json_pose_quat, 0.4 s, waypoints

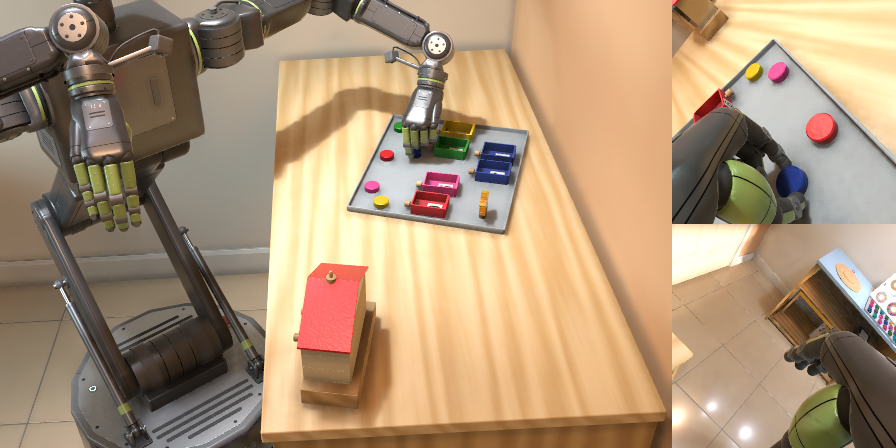R 472 -160 360, 0 0 -100, 94 -34 0, 96, tips 15 -12 123, 21 106 124, 4 106 125, -13 107 122, -28 104 102. L 229 566 21, 0 0 -100, -50 86 1, 12, tips 15 -27 124, 16 -66 125, 7 -44 66, -10 -40 59, -21 -40 53. Base. Camera 1395 -447 1000, -66 45 -61, 59 81 -4
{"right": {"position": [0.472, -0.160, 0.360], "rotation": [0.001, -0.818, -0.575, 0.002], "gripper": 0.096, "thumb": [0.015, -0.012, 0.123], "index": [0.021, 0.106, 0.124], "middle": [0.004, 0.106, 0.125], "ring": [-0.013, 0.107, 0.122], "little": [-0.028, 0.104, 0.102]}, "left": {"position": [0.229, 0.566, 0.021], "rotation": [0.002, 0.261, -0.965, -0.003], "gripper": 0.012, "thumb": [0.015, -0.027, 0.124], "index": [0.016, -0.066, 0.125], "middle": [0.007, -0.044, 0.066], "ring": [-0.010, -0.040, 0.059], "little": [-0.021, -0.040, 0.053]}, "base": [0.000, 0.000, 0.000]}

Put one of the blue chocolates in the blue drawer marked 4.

{"right": {"position": [0.472, -0.161, 0.360]}, "left": {"position": [0.232, 0.568, 0.041], "gripper": 0.000, "thumb": [0.016, -0.040, 0.121], "index": [0.017, -0.054, 0.121], "middle": [0.007, -0.045, 0.063], "ring": [-0.010, -0.041, 0.057], "little": [-0.021, -0.041, 0.052]}, "base": [0.000, 0.000, -0.001]}
